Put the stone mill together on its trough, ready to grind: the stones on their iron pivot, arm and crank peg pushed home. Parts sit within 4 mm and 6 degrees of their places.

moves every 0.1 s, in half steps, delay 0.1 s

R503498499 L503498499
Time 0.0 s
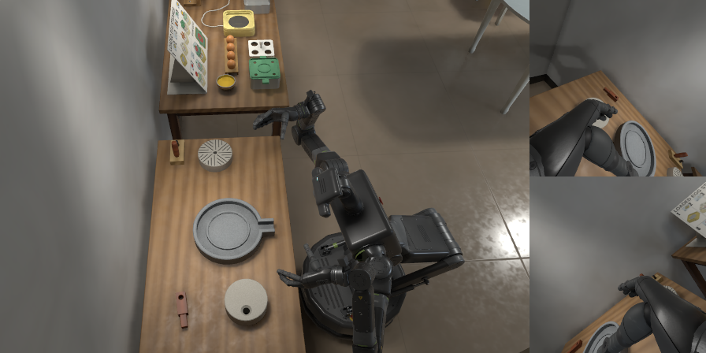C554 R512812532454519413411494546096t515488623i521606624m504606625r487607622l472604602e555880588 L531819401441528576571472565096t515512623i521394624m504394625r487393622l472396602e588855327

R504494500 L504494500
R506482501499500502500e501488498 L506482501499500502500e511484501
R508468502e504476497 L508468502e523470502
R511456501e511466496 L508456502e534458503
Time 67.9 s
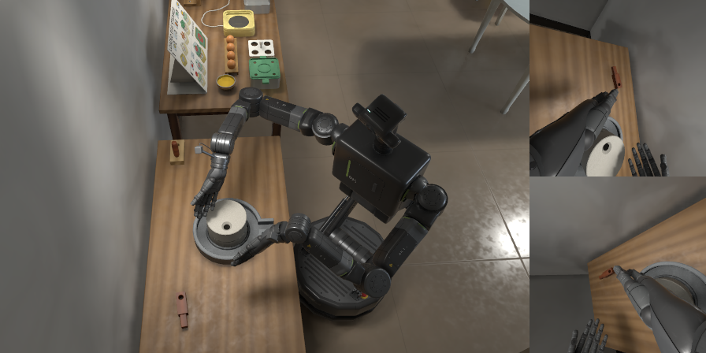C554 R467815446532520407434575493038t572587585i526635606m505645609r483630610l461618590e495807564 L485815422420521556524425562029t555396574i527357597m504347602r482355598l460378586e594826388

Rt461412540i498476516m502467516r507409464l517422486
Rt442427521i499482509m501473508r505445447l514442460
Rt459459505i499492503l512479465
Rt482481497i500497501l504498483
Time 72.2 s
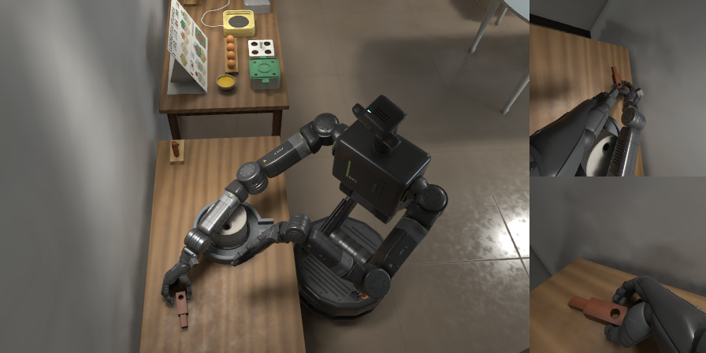C554 R434878391518580443403506477040t515518624i524573626m506573625r490540566l478539560e498826486 L485815422420521556524425562029t555396574i527357597m504347602r482355598l460378586e594826388

Rt500504500i500495500m500495500
Rt500504500i500494500m500495500
Rt500504500i500494500m500495500
Rt499500500i500494500m500499500
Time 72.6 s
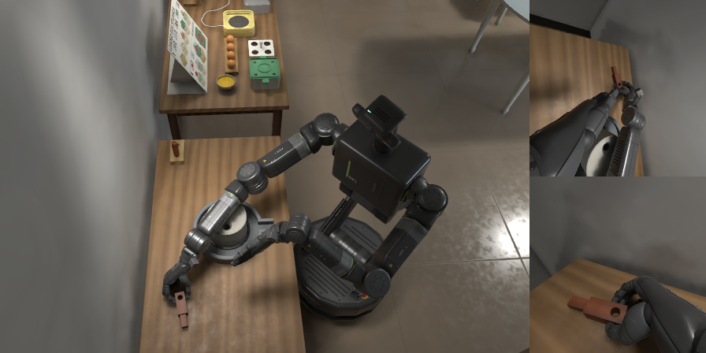C554 R434878391518580443403506477032t515521625i524567626m506568626r490540566l478539560e498826486 L485815422420521556524425562029t555396574i527357597m504347602r482355598l460378586e594826388

Rt500511498i499496499m500496498r500500499l501500499
Rt502522494i498492497m500491496r500500497l501500497
Rt503531490i498488495m499487495
R504494502t503529491i498487495r500500497l501500497
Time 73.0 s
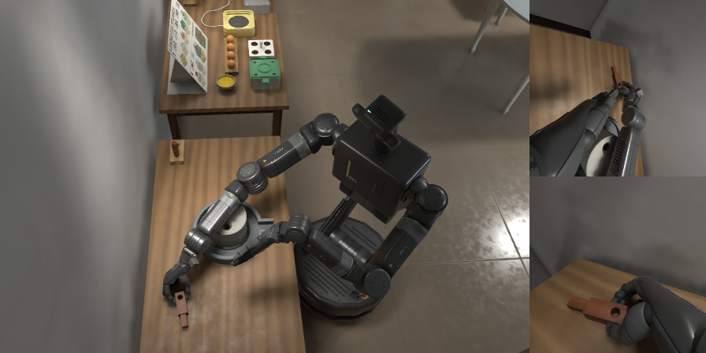C554 R434878391518580443403506477028t515523624i523567625m506567625r490540564l479539557e498826486 L485815422420521556524425562029t555396574i527357597m504347602r482355598l460378586e594826388

R505474504i498485495m499486495r500500497
R505450509l501500498e478480527
R503428521i499485496r500500497l500500498
R504418538500502500500
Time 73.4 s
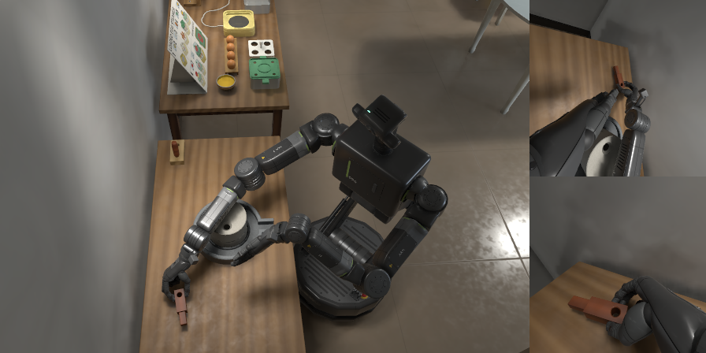C554 R434870393517581443403505478028t515523624i523566625m506567625r490540561l479539555e494822492 L485815422420521556524425562029t555396574i527357597m504347602r482355598l460378586e594826388

R504414560r500501497l500500498
R505416576500502500500
R505422587500504500500t503529491r500501498l500501498
R504422589500504500500e479468594
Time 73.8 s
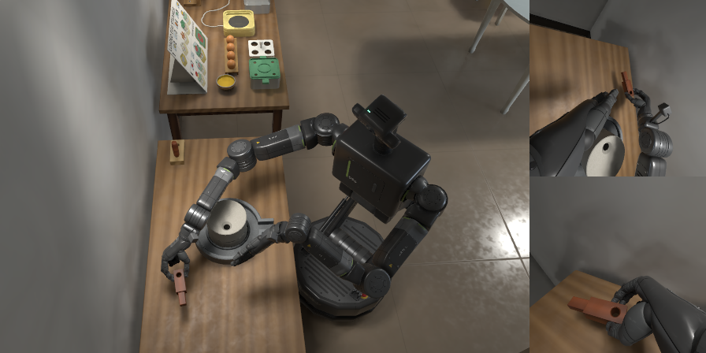C554 R434853408515581443402505480028t515523624i524566625m506567625r490541558l479540553e487817511 L485815422420521556524425562029t555396574i527357597m504347602r482355598l460378586e594826388

R508428593500504500500
R515438594501504498500r500501499l500501499
R522454602501504498500
R531472606
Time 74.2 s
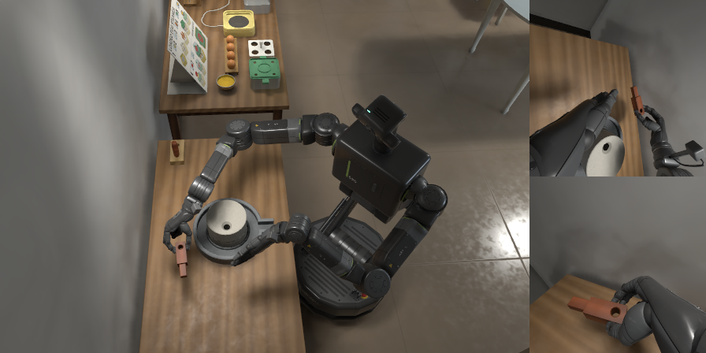C554 R437840428513581443401505484028t515523624i524566625m506567625r490542556l478541551e485812532 L485815422420521556524425562029t555396574i527357597m504347602r482355598l460378586e594826388

R536486609500504500500r499502499l500501500
R541494609500504500500
R542498607499504497500
R542498607499504497500
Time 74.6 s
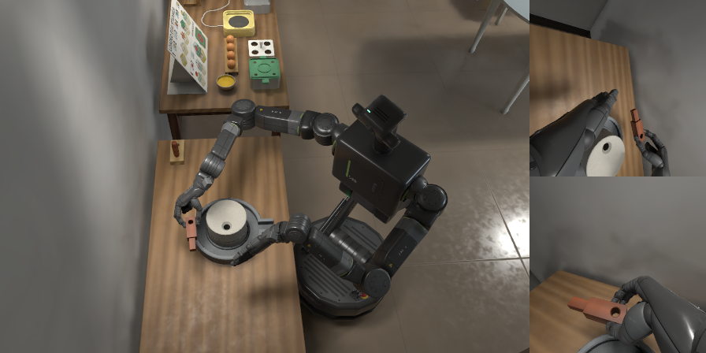C554 R445839451511581442401505488028t515523624i524566625m506567625r489543556l478542551e491809556 L485815422420521556524425562029t555396574i527357597m504347602r482355598l460378586e594826388

R541498609501504498500
R542498607500504500500
R542498607500504500500
R541498609501504498500
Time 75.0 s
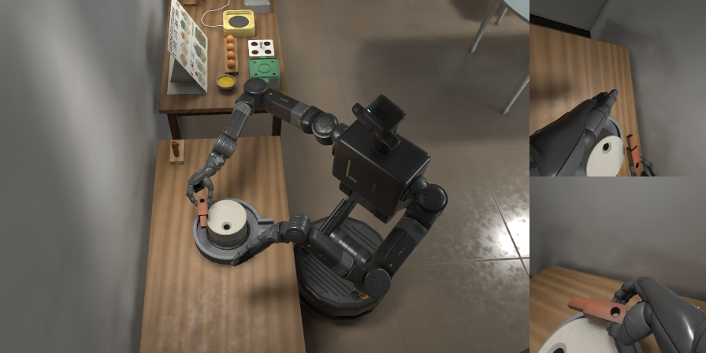C554 R453839474509581441400505491028t515523624i524566625m506567625r489543556l478542551e504801577 L485815422420521556524425562029t555396574i527357597m504347602r482355598l460378586e594826388

R541498609501504498500e585450581
R540500606e594454577
R540508601500502500500e594456563
R538520592500502500500e587460549
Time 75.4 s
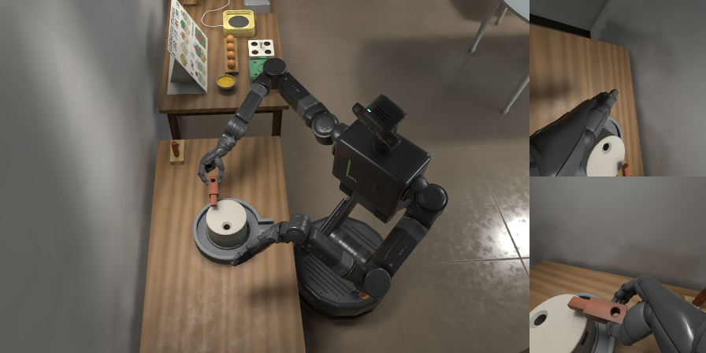C554 R461840496508581441400505494028t515523624i524566625m506567625r489543556l478542551e523790593 L485815422420521556524425562029t555396574i527357597m504347602r482355598l460378586e594826388

R532534576500502500500
R526542557500502500500
R521546535
R519544516501500498500
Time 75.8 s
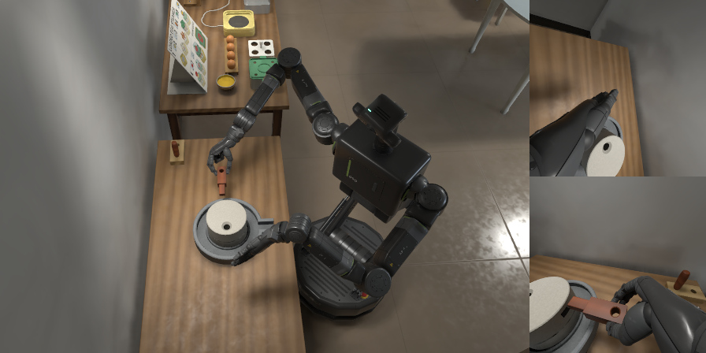C554 R467849509506581441400505495028t515523624i524566625m506567625r489543556l478542551e534786598 L486815422420521556524425562029t555396574i527357597m504347602r482355598l460378586e594826388

R514532494
R509518482
R505508485
hold
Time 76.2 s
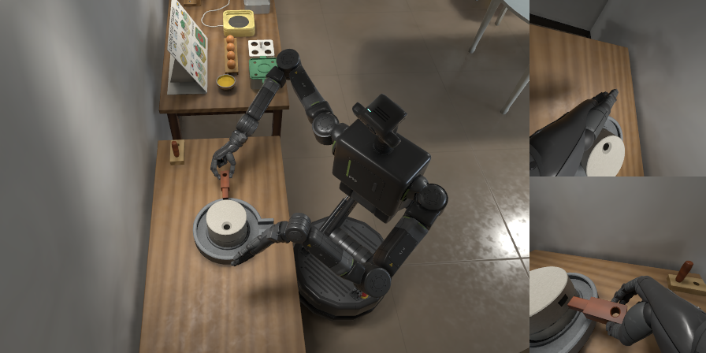C554 R469854507507581441400505495028t515523624i524566625m506567625r489543556l478542551e533788598 L485815422420521556524425562029t555396574i527357597m504347602r482355598l460378586e594826388

hold
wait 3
R501498498
hold
R501498498
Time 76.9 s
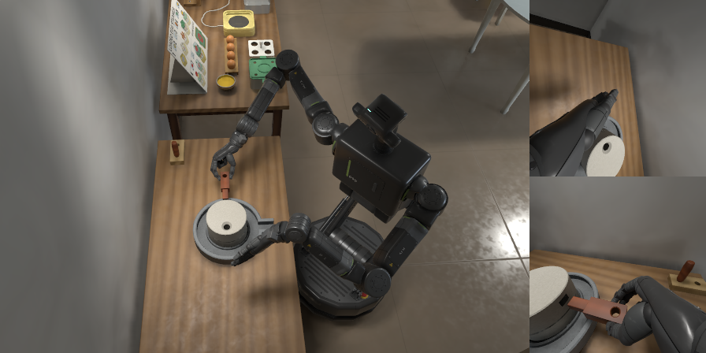C554 R469854507507581441400506495028t515523624i524566625m506567625r489543556l478542551e532788598 L485815422420521556524425562029t555396574i527357597m504347602r482355598l460378586e594826388

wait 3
R502496496496498503500
R503496495496496505500
R502496492496498503500
R503496488
